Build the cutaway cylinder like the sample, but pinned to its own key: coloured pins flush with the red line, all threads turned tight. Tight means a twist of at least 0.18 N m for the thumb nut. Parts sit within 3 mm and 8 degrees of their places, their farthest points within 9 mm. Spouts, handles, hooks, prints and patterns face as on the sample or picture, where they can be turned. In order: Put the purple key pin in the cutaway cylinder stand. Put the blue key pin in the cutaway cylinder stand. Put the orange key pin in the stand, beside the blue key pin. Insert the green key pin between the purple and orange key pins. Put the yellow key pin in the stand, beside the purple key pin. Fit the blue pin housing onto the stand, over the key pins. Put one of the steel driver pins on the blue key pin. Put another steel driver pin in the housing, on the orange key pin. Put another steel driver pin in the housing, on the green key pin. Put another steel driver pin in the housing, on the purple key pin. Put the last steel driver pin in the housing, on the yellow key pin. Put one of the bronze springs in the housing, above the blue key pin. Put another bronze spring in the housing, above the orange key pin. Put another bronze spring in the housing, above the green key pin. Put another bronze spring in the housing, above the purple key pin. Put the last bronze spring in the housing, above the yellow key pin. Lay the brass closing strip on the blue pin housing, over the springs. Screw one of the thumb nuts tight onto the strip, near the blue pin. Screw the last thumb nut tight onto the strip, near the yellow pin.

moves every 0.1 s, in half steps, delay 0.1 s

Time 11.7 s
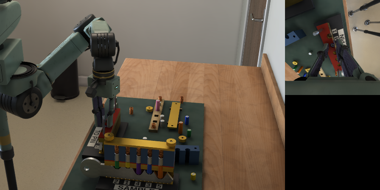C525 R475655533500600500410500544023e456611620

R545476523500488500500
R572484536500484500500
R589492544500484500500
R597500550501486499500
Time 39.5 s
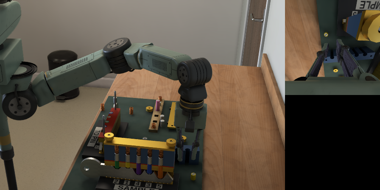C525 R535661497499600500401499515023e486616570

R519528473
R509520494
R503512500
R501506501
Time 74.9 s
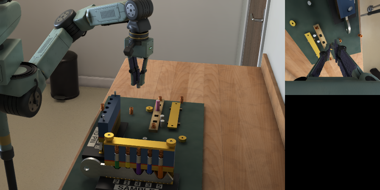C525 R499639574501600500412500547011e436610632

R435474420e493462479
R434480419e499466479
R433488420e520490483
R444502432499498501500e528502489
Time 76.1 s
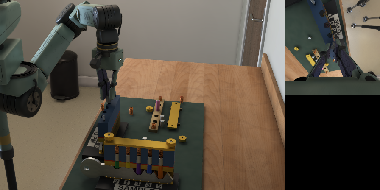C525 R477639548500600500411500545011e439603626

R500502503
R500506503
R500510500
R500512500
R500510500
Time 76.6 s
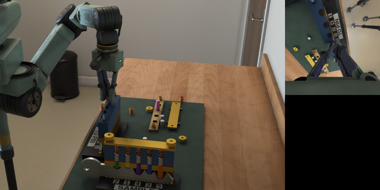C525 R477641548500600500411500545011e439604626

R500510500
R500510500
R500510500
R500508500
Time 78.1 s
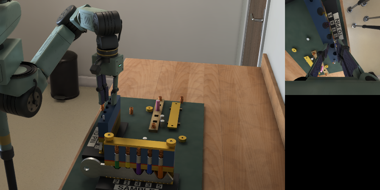C525 R477644548500600500411500545024e440605627

R523478500500490500500e528512492
R541486502500486500500e530508487
R565502509500484500500
R586514516500482500500
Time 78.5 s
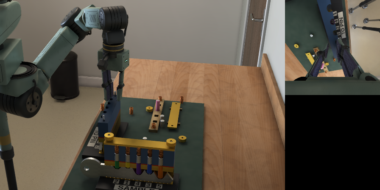C525 R483640548500600500408500538024e444606626

R593528526500484500500
R593536535501484499500
R590542546501484499500
R583546553500486497500
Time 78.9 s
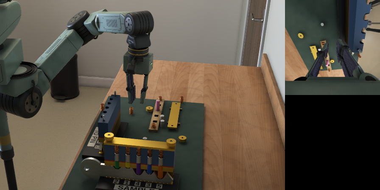C525 R502646554499600500404499527024e450609624

R577552561500486497500
R567554563500486497500
R555554561501490499500
R542552554
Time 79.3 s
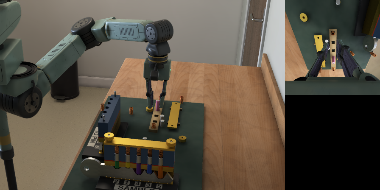C525 R517657566499600500401499517024e452615625

R528544540500498497500
R514534526
R506522514
R501516507
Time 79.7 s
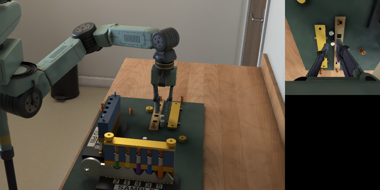C525 R522665574500600500401500516024e452621628

hold
hold
hold
R500512500
R500524497
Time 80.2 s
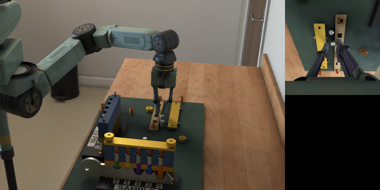C525 R522666574500600500401500516024e452622629

R499526499
R499518499
R500510500
hold
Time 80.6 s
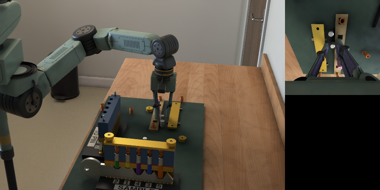C525 R522671574500600500401500516024e452624629

hold
R500498500500500500485
hold
R500500500
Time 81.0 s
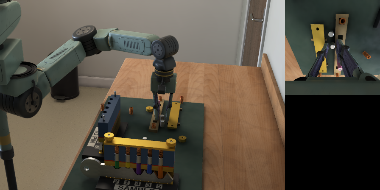C525 R522671574500600500401500516024e452624630

hold
hold
hold
hold
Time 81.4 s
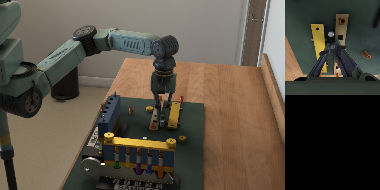C525 R522671574501600500401500516012e452624630

R500500500500500500496
R500498500
R500488500
R500474500
R496454496
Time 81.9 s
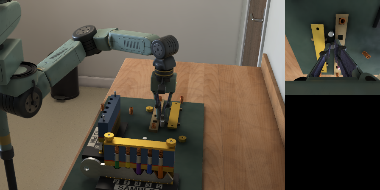C525 R522671574500600500401500516011e452624629

R487440490
R470428479
R452428466
R438434454e479454490
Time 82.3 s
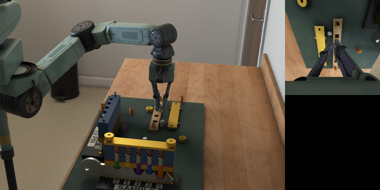C525 R519659572501600500401501516011e451618628

R431442450500500503500
R427448449
R424454446
R421458443
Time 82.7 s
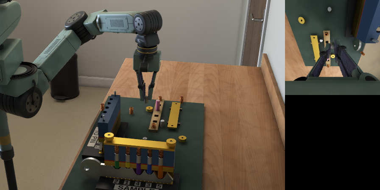C525 R505646562501600501401500516011e446609626

R420464442e496482490
R420468442e510496490
R423476442e510490487
R431484447
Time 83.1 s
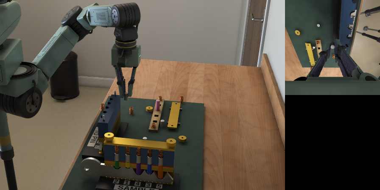C525 R491639552501600501401501516011e445605624

R442494459e510494490
R462506473e521514496
R479516484e523522500
R493516493e513516501
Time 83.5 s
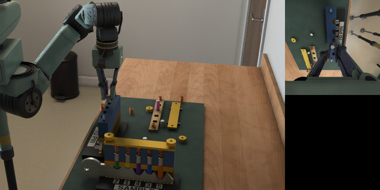C525 R477636541500600501401500516011e447604622

R497512497e507510501
hold
hold
hold
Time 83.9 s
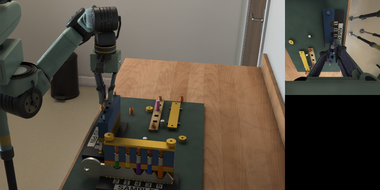C525 R476639541500600500401500516011e449606622

R500502500
R501506501
R501510501
R500512500
R500512500
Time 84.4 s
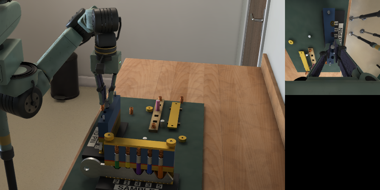C525 R476640541500600500401500516011e449607622

R500512500
R500512500
R500510500
R500508500
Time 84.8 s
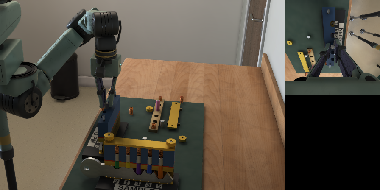C525 R476643541500600500401500516011e449608623

R500506500
R500504500499500499511
hold
R500500500500500500500
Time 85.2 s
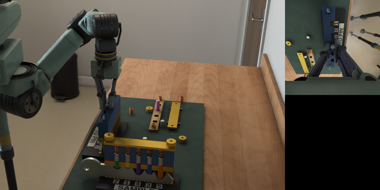C525 R476644541500600500401500516012e449608623

hold
hold
hold
hold
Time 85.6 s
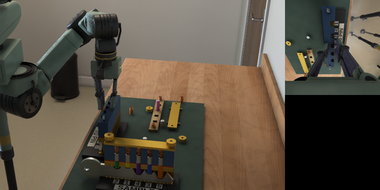C525 R476644541500600500401500516023e449608623

hold
hold
R500488500500502500500
R504476501500506500500
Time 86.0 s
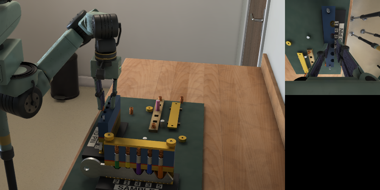C525 R476644541500600500401500516023e449608623

R518476510500510500500
R537484520500516500500
R559498531500520500500
R576510540500520500500
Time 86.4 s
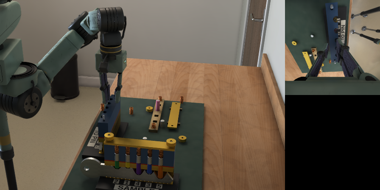C525 R480640543500600500403500523023e451609623

R586522544500518500500e516532507
R589530547501518499500e500510506
R590538549501518499500e500510506
R587544549501516499500
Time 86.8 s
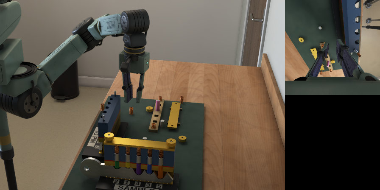C525 R499644553499600500407499537023e454615624

R586552544501516499500e511522503
R578558539500514497500e506510500
R565558532500510497500e507514501
R549558524
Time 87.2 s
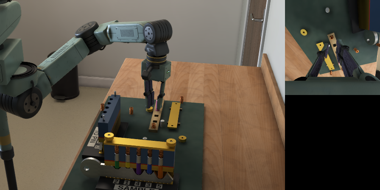C525 R516656561499600500412499547023e456619624

R532550516
R517540511
R507524507
R504514504
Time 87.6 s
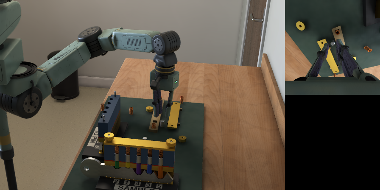C525 R522665565500600500412500548023e458624625

R501506501
hold
hold
hold
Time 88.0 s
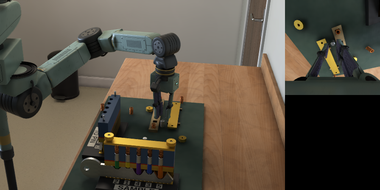C525 R522666565500600500412500548023e458625625

R499508499
R499514499
R499520499
R500520500
R500516500
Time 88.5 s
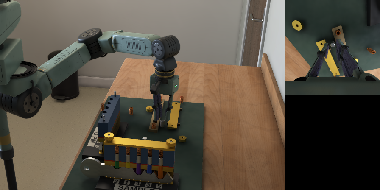C525 R522668565500600500412500548023e458626626

R500510500
R500506500
hold
hold
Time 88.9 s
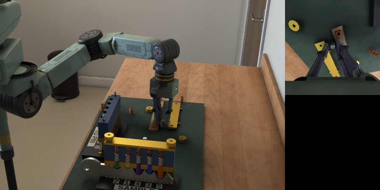C525 R522671565500600500412500548023e458627626

R500500500500500500486
hold
hold
hold
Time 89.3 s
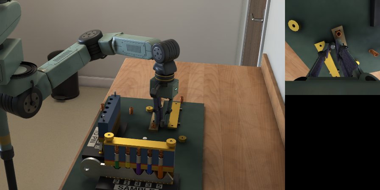C525 R522671565500600500412500548015e458627626

hold
hold
R500498500500500500495
R500498500500500500504
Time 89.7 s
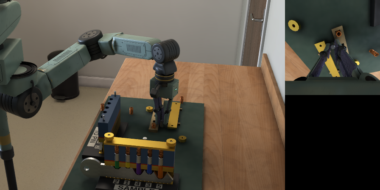C525 R522671565500600500412500548012e458627626

hold
R500488500
R499474499
R493454496
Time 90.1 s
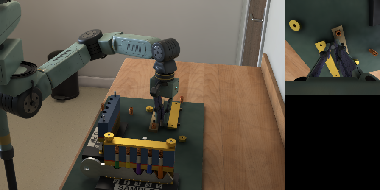C525 R522670565500600500412500548011e458627626

R486440491
R470430481
R454428467500498500500
R438432457
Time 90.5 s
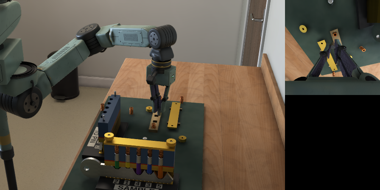C525 R518657562500600500412500548011e457621625

R430440451
R424448449500498503500
R420452447
R418458446
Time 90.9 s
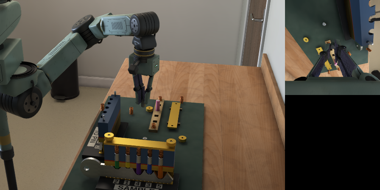C525 R505646553501600500412500547011e454612623

R420464447499498501500
R420470444
R421476446e500476480
R428484450e517494480
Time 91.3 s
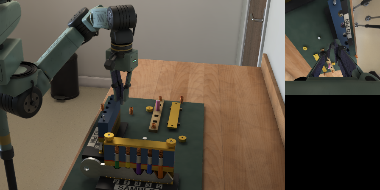C525 R488638542501600500411500546011e451605620

R441494460e517498483
R463506474e510498490
R480514486e503500497
R493516493e503504500
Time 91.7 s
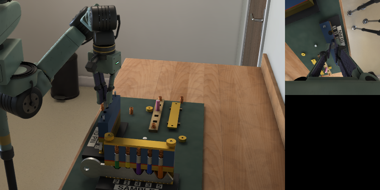C525 R476636534500600500411500546011e453603617

R499512499e501504501
R500506500e501502501
Re500502500
hold
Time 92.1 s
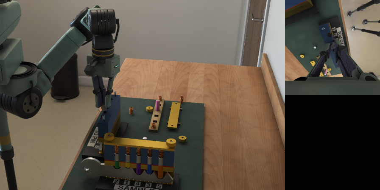C525 R475639533500600500411500546011e454604617

hold
hold
R500504500
R500510500500498500500
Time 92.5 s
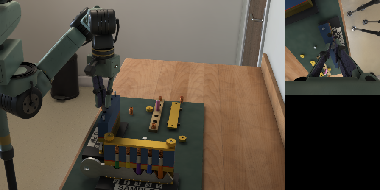C525 R475639533500600500411500546011e454604617

R501512501
R501512501
R500512500
R500512500
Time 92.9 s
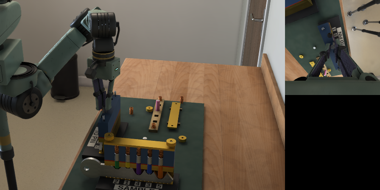C525 R475641533500600500411500545011e454605617

R500510500
R500510500
R500508500
R500504500500500500511
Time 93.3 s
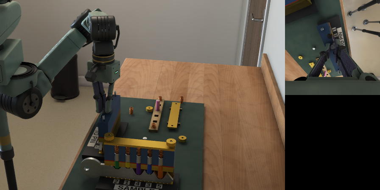C525 R475644533500600500411500545011e454606618

hold
hold
hold
hold
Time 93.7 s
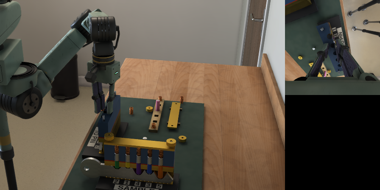C525 R475644533500600500411500545023e454606618

hold
hold
R500490500500498500500
R503480500500496500500
R518476502500488500500
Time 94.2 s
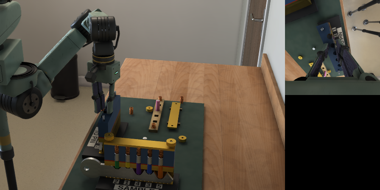C525 R475644533500600500411500545023e454606618

R535482504500482500500
R559498509501478499500e524514490
R576514509501476499500e538530490
R588534509500476500500
